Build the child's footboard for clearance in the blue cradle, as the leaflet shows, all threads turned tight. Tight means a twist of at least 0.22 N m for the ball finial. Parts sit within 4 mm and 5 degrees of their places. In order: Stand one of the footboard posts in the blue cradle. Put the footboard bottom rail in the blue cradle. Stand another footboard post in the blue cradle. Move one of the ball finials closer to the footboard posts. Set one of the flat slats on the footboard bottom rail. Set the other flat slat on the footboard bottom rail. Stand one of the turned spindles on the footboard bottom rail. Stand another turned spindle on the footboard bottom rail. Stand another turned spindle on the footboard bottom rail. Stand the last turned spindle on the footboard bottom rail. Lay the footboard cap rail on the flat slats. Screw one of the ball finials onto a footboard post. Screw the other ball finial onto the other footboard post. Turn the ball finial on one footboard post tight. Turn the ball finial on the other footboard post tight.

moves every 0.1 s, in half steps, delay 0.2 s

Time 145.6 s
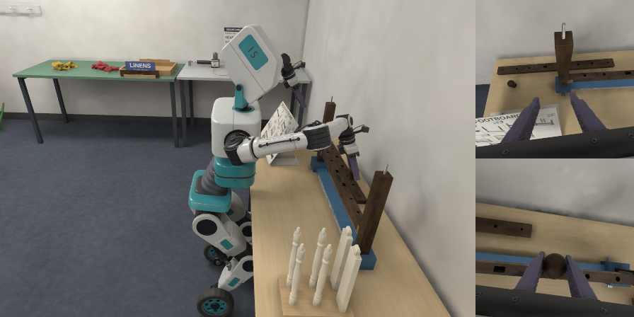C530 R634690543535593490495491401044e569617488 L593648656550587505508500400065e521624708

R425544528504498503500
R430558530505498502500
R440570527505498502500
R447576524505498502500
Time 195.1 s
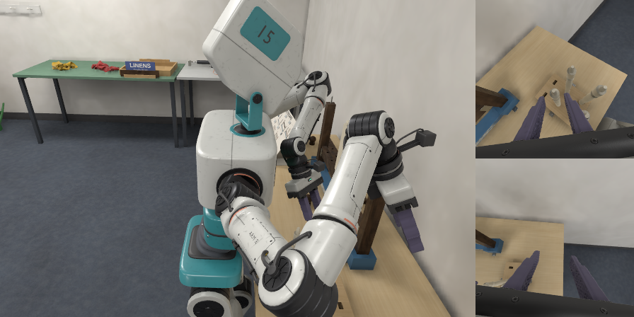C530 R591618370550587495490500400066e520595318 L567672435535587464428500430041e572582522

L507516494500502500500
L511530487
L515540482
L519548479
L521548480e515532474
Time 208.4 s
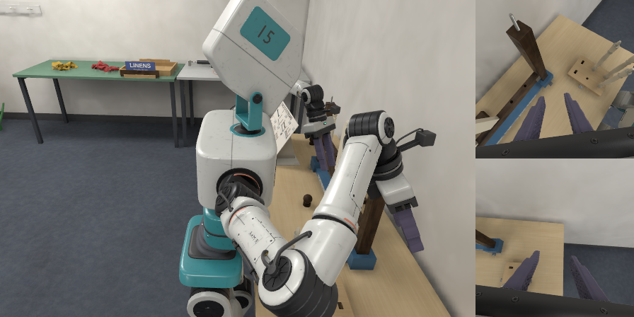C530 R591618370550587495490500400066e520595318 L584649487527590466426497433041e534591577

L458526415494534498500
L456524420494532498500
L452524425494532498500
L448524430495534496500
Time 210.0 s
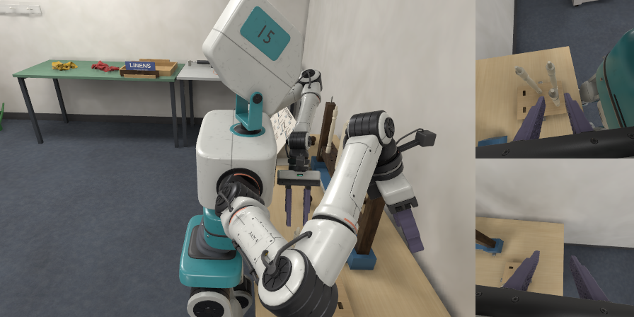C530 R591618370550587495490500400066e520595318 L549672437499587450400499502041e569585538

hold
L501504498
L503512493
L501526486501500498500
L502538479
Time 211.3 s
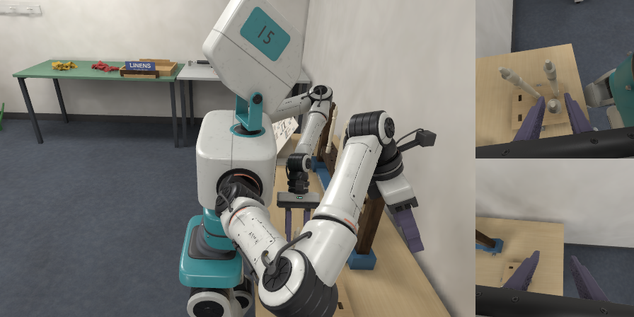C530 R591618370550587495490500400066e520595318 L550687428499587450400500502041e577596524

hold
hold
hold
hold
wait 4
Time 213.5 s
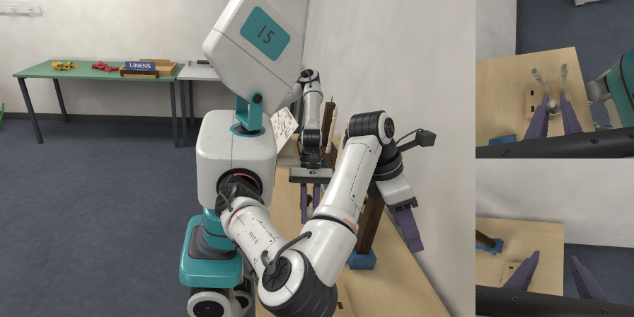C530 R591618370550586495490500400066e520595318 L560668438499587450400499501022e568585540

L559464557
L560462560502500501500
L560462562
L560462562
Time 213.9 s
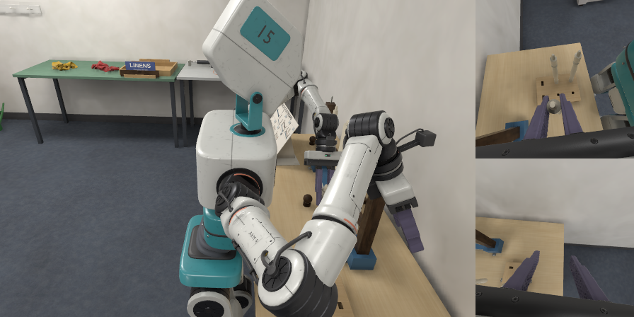C530 R591618370550586495490500400066e520595318 L574659451498587451400498501022e561590556

L560460560
L561462558e482502519
L561466558e487498512
L564468557
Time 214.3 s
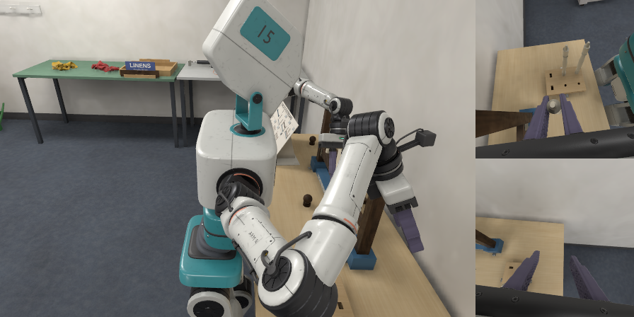C530 R591618370550586495490500400066e520595318 L587650465498587451400498501022e555594564

L568472552
L571478549
L574480548499500497500
L576486547
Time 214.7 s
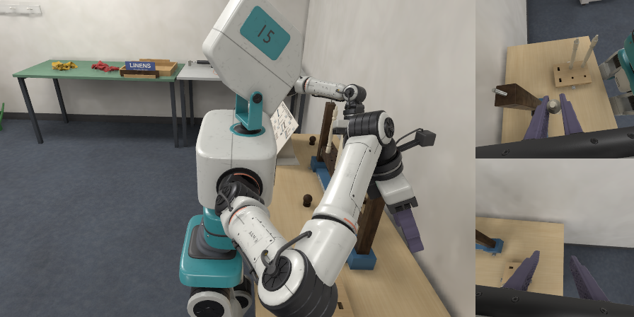C530 R591618370550586495490500400066e520595318 L602644477498587451400498501022e553594566

L578494543499500497500
L572504537
L559514530e519504479
L538518519501500496500e511502487
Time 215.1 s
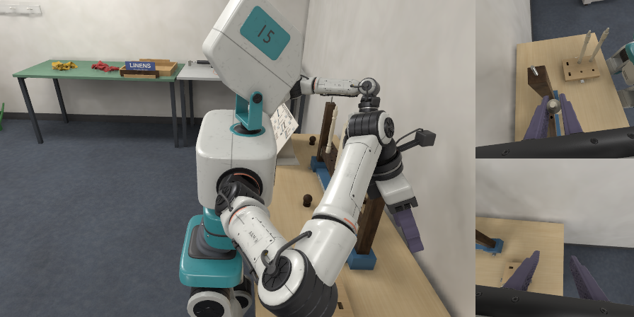C530 R591618370550586495490500400066e520595318 L619641487498586449400499502022e557596563

L518518509e503504497
L507514503
L503508499
hold
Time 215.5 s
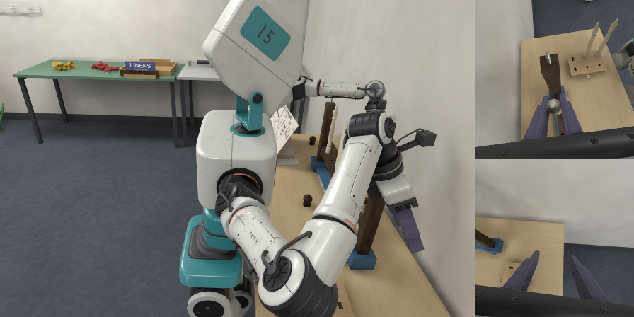C530 R591618370550587495490500400066e520595318 L626645491499587450400500502022e561597560

hold
hold
L499500502
L497504501
L497508501
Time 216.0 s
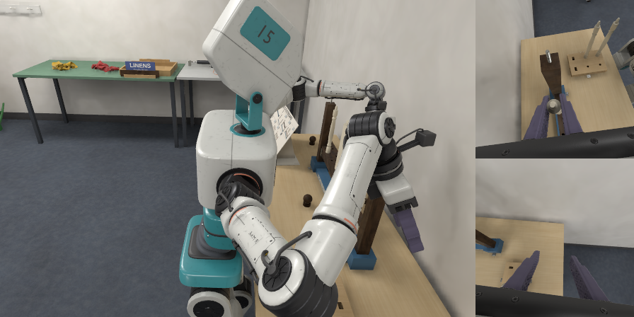C530 R591618370550587495490500400066e520595318 L626646491499587450400500502022e561597559

L498510499
L498510499
L500510500
L500510500
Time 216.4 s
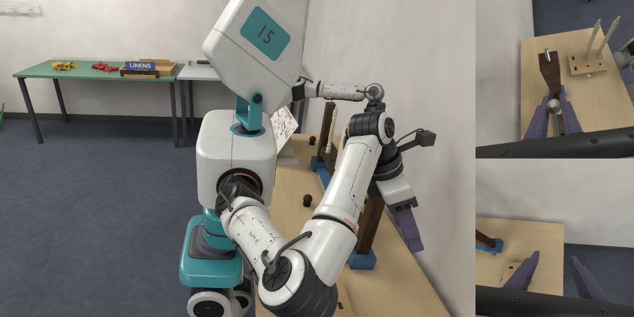C530 R591618370550587495490500400066e520595318 L626648491499587450400500502022e561598560

L500510500
L500512500
L500512500
L500510500
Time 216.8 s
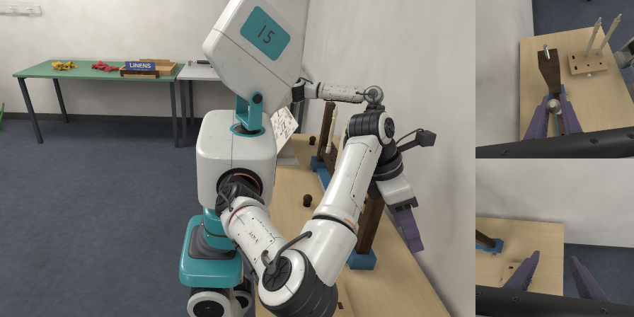C530 R591618370550587495490500400066e520595318 L626650491499587450400500502022e560599560

L499510502
L499510502
L500510500
L500510500
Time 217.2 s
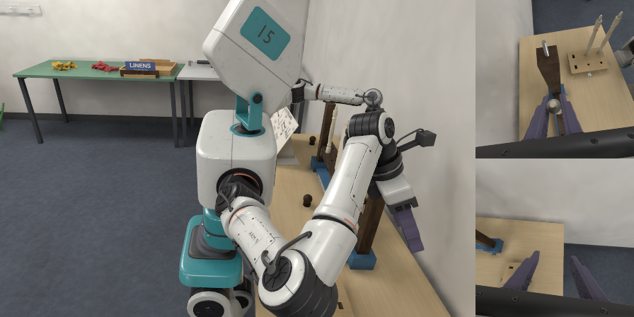C530 R591618370550587495490500400066e520595318 L625652491499587450400500502022e560600561

L500510500
L500506500
hold
hold
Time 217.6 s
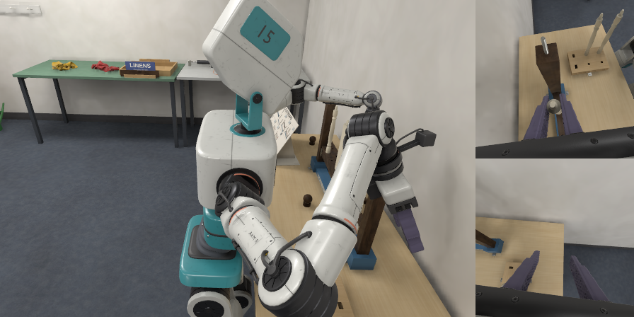C530 R591618370550586495490500400066e520595318 L625654491499587450400500502022e560601561

L500500500
hold
hold
hold
L500500500500500500519
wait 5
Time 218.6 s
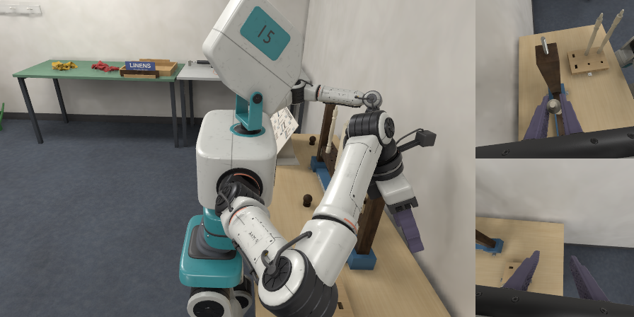C530 R591618370550587495490500400066e520595318 L625654491499587450400500502030e561601561

L501498503
L501490509
L500474517
L500454528
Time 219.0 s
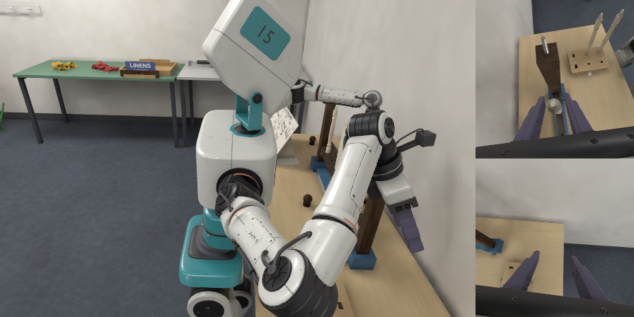C530 R591618370550587495490500400066e520595318 L626654491499587450400500502041e561601561

L498438532
L494434528
L484440513
L469450490
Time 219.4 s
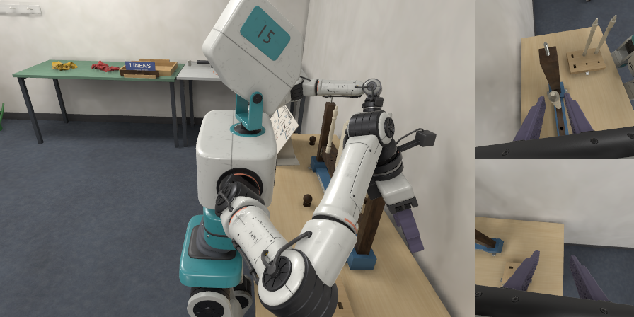C530 R591618370550587495490500400066e520595318 L625643497500587450400501502041e559598562

L456460470499502502500
L448474452e484482507
L444488440e487484506
L444500435500502500500e492490503
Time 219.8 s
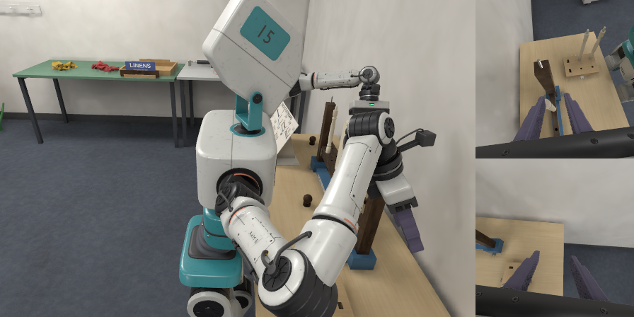C530 R591618370550587495490500400066e520595318 L618632494499586450400500502041e556594564

L446510434e498494499
L447520432e501496496
L450528431e507498492
L453530434e511498489
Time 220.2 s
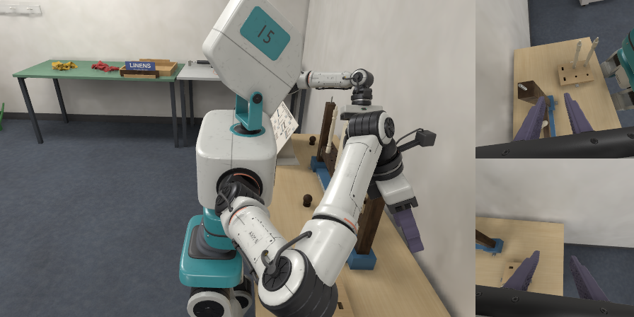C530 R591618370550587495490500400066e520595318 L605633479499587450400500503041e554591564

L456532436e512496485
L458536436
L459538435
L459540435499500502500
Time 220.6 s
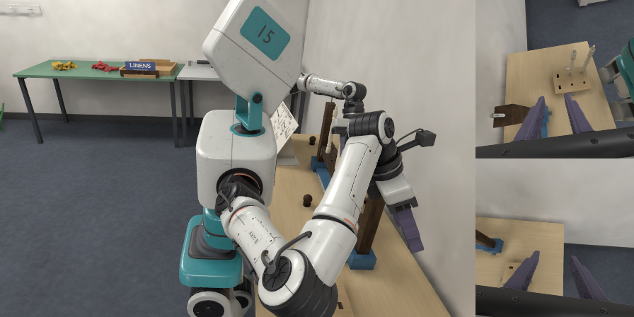C530 R591618370550587495490500400066e520595318 L595640464499587450400500503041e556590562

L459540435
L459540435
L459542435e524484456
L460542433498498499500e525482447
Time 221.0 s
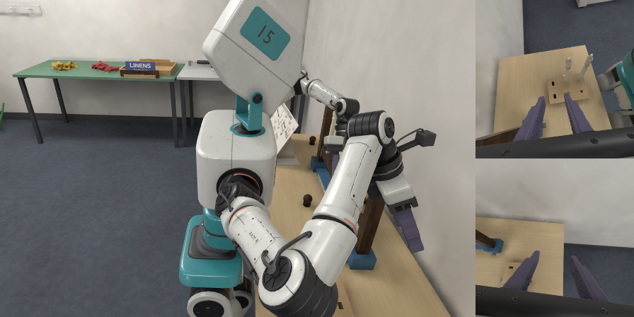C530 R591618370550587495490500400066e520595318 L586649450498587450400499503041e561589555

L460540431
L462542432
L466544433
L470546439500498500500
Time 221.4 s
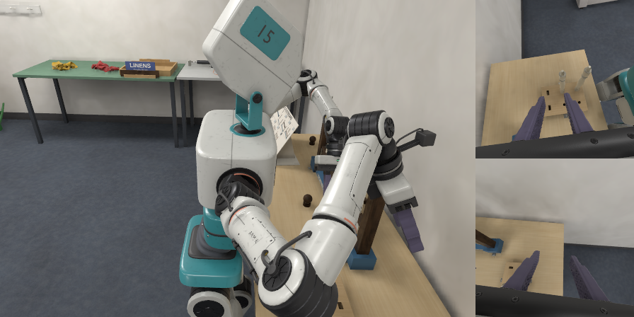C530 R591618370550587495490500400066e520595318 L577659434498587450400500502041e567586543

L477544448
L485538462
L492530476
L499518487
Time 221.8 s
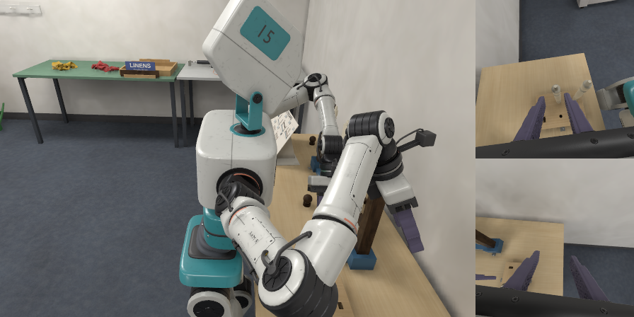C530 R591618369550587495490500400066e520595318 L570669422499587450400499502041e573586528

L500508494
hold
hold
L499506497
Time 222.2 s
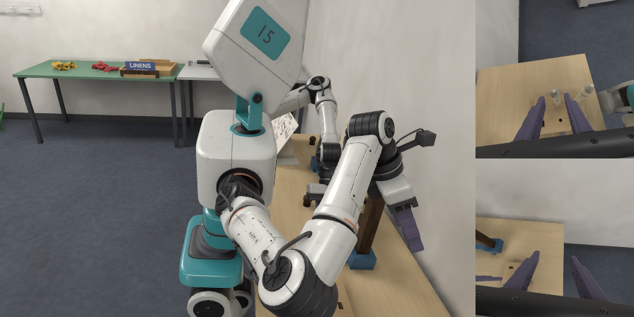C530 R591618370550587495490500400066e520595318 L570672419499587450400499501041e574587523

L499514491
L500528483
L498540478501500498500e508508464
L499546474e508510458
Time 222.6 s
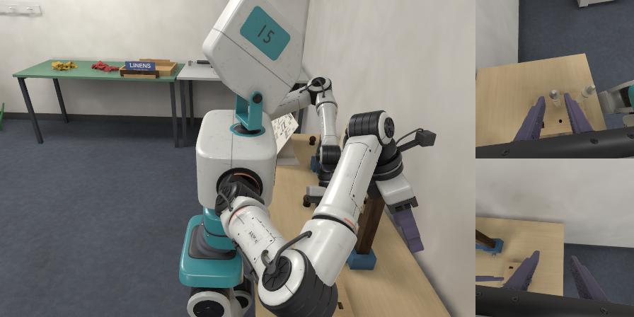C530 R591618370550587495490500400066e520595318 L570675417499587450400500501041e575587521

L500546472e509516461
L500536478e507518471
L500524485e504512480
L500514494e502506490
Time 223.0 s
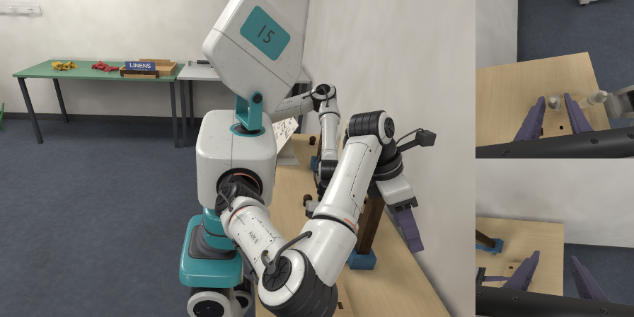C530 R591618370550587495490500400066e520595318 L569685412499587450400500502041e577591512

Le501500498
hold
hold
L500500500500500500460
hold
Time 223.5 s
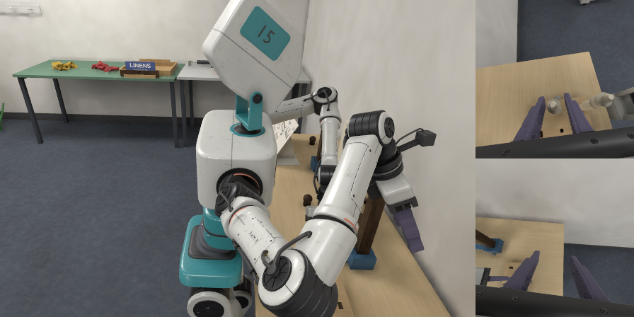C530 R591618370550586495490500400066e520595318 L569687410500587450400500501041e577592510

hold
hold
hold
hold
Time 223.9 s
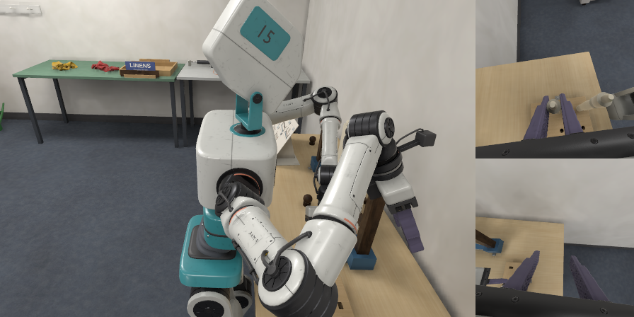C530 R591618370550587495490500400066e520595318 L570687410500587450400500501022e577592510

L500492500
L500480500
L500466500
L502456505
L507450516
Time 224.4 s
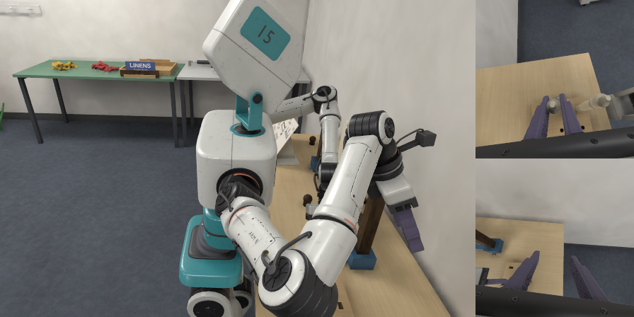C530 R591618370550587495490500400066e520595318 L570684410500587450400500501022e577592510

L514450531499500502500
L520454553
L525458568501500503500
L528464577
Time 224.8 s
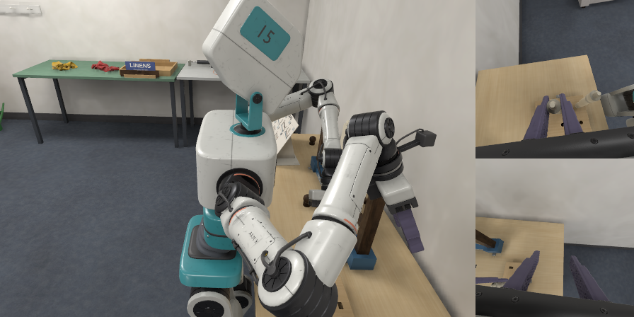C530 R591618369550587495490500400066e520595318 L572673416499586450400500501022e575588518

L528468582501500503500e475504585
L529470584e469504585
L529470586
L527470586502500501500
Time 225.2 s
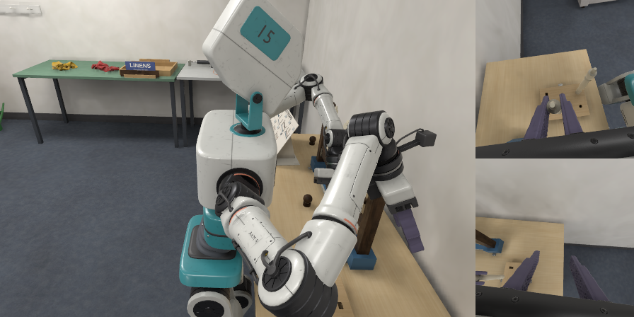C530 R591618370550586495490500400066e520595318 L578665433498587450400498501022e571588537

L526470583503500503500
L526470581
L526468583
L527468586
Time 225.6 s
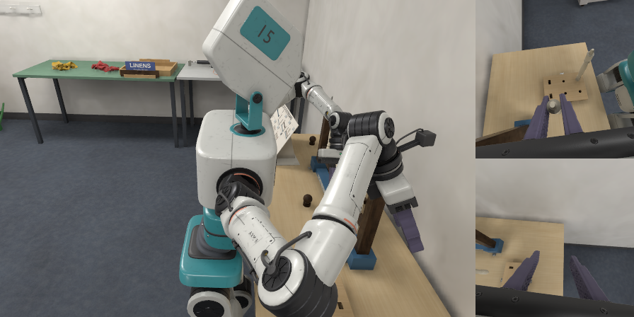C530 R591618370550587495490500400066e520595318 L584658452497587451400497501022e563591554

L527468584e457506545
L530470583
L533470581
L534472582
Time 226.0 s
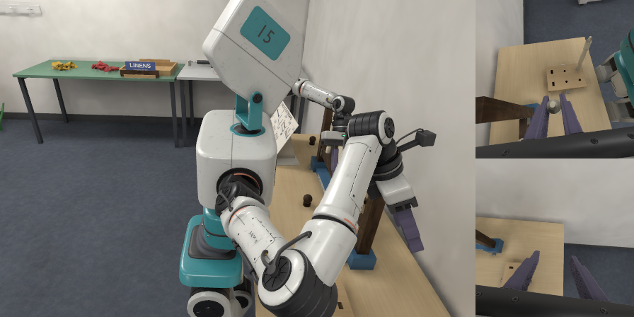C530 R591618370550587495490500400066e520595318 L590651471497587451400497501022e553594567

L540474580
L547474578501500498500
L552476576e491498505
L558482570
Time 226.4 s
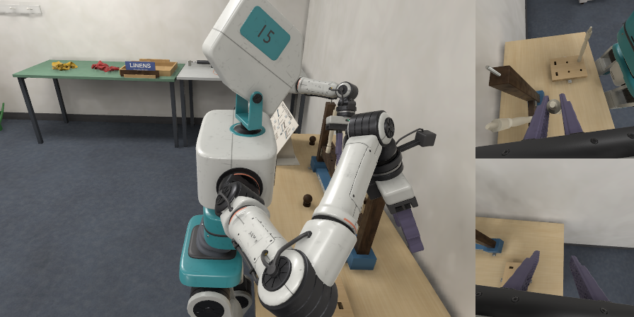C530 R591618370550586495490500400066e520595318 L598645489497587451400497501022e546597573

L565486564501500498500
L572494556499500497500
L575500551499500497500
L568510540
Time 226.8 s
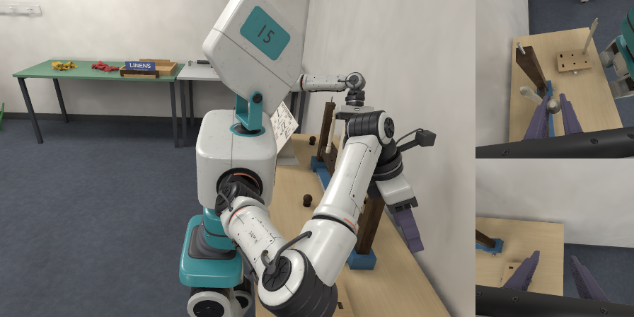C530 R591618370550586495490500400066e520595318 L611641505497587450400498502022e547597572

L557518529501500496500
L537520516
L519520507
L507514503
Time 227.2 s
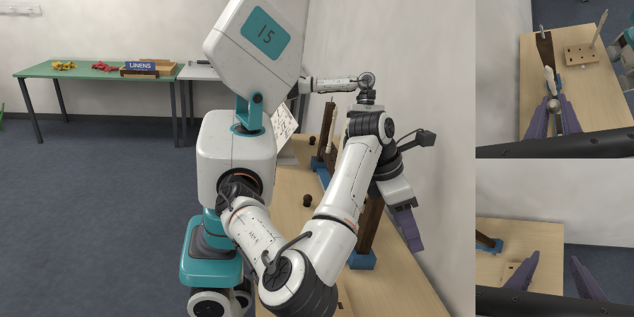C530 R591618370550586495490500400066e520595318 L625643513498586449400499502022e554598567

L503508499
hold
hold
L500500500
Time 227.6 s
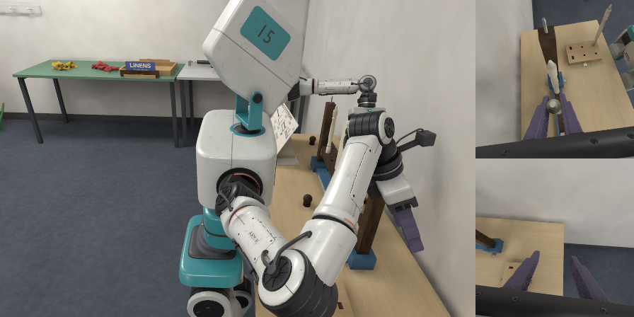C530 R591618370550587495490500400066e520595318 L627646513499587450400500502022e556599566

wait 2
L500504500
L497506501
L497508501
L497510501
L497512501
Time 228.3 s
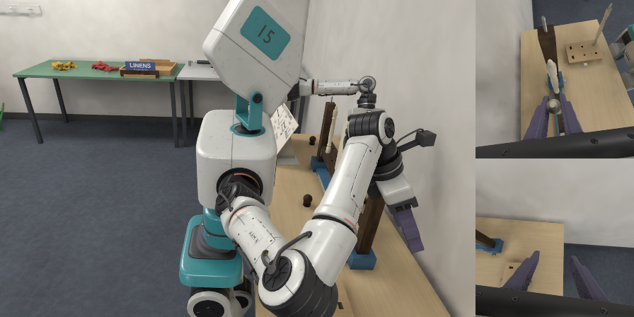C530 R591618370550587495490500400066e520595318 L626647513499587450400500502022e555600566

L498512499
L500510500
L500510500e497498501
L500510500e497496501
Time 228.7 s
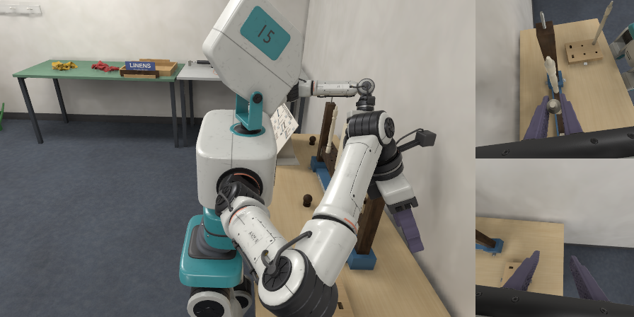C530 R591618370550587495490500400066e520595318 L626649513499587450400500502022e555601567

L500510500
L500510500
L500512500
L500512500
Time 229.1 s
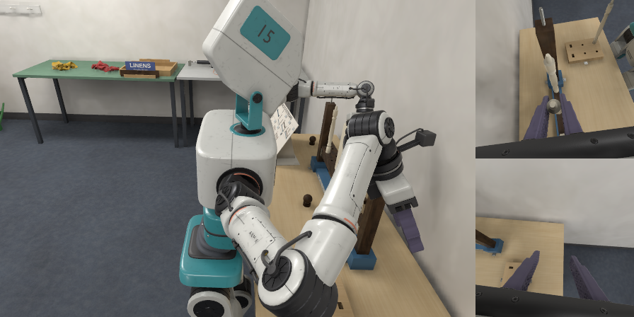C530 R591618370550586495490500400066e520595318 L626652513499587450400500502022e555601567

L500510500
L500508500
L500508500
hold
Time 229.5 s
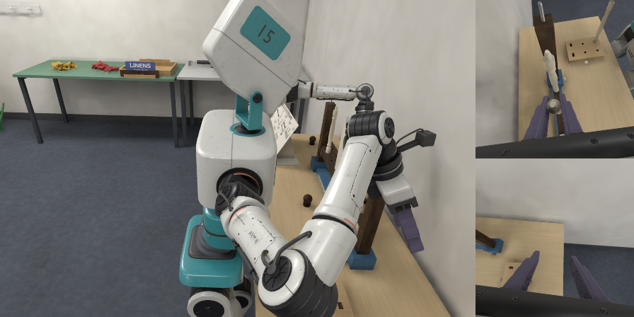C530 R591618370550587495490500400066e520595318 L626654513499587450400500502022e555602567

hold
hold
L500500500
hold
hold
hold
L500500500500500500519
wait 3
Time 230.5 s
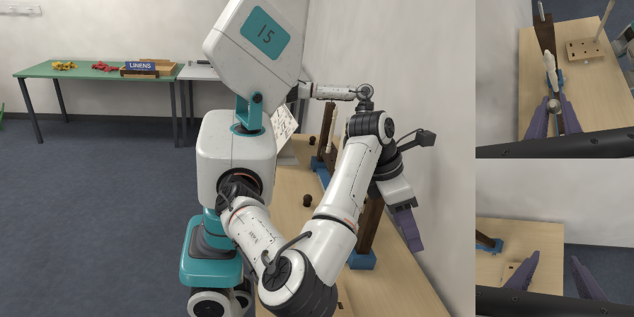C530 R591618370550587495490500400066e520595318 L626654513499587450400500502022e555602567

hold
hold
L501498503
L501490509
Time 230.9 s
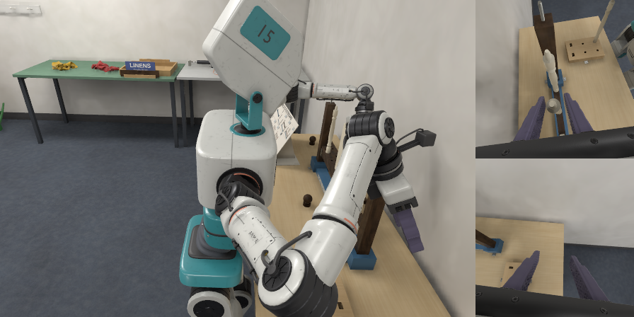C530 R591618370550587495490500400066e520595318 L626654513499587450400500502041e555602567

L500476517
L500454528
L498438533
L493436529
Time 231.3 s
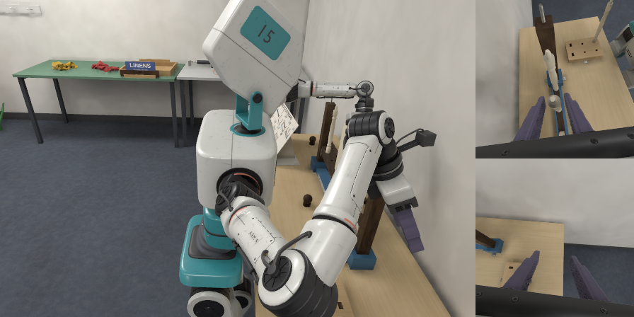C530 R591618370550587495490500400066e520595318 L626650516499587450400500502041e554601568

L485440516
L473452492500500500500
L459466469498498499500
L446482451
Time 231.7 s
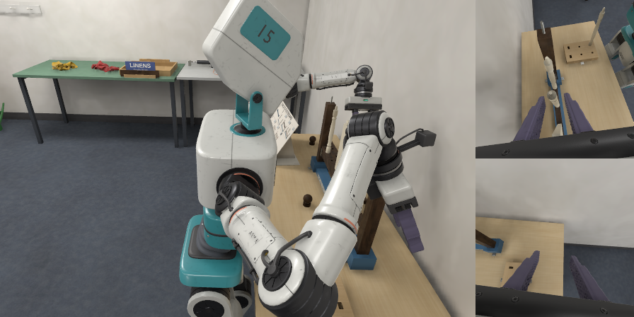C530 R591618370550587495490500400066e520595318 L624637521499586450400500502041e553597568

L442496439e468496522
L443510432e474498518
L443518431497500501500e479504515
L445524431
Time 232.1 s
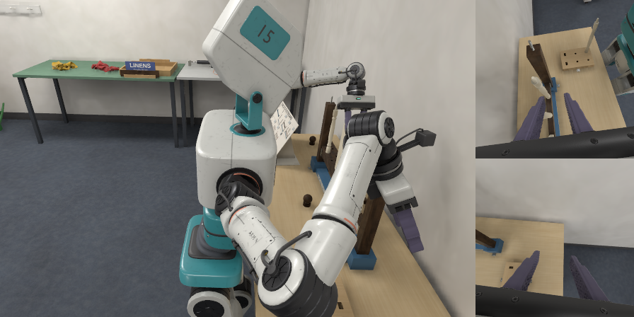C530 R591618370550587495490500400066e520595318 L612634509501586449400501501041e546596572

L448528430
L449530428499500502500
L449532428
L449534428
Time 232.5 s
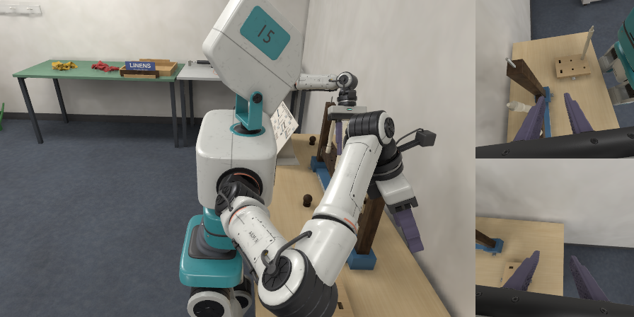C530 R591618370550587495490500400066e520595318 L600639494500586449400501500041e543597575

L449532428e510492491
L447532428e514486486
L447532428
L449530428
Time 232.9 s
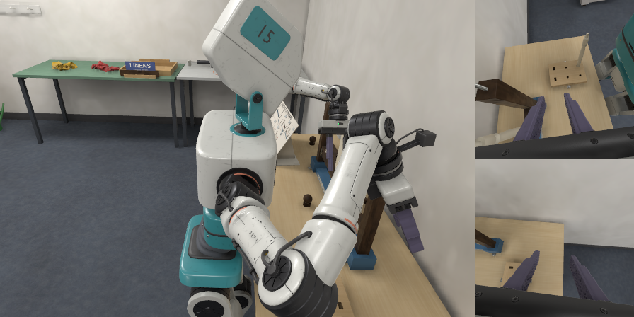C530 R591618370550587495490500400066e520595318 L588647478500586449400500500041e545596574

L450528429
L450528429
L449528428
L449526426500502500500e542470441
